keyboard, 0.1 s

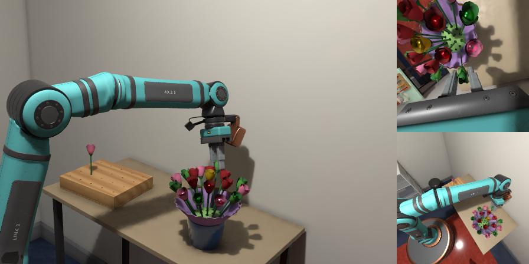R 93 523 1230, 14 93 -34, -50 37 78, 25. Base. Camera 735, 2 32 95, 100 -6 0

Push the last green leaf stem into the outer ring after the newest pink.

> f2 s1 x2
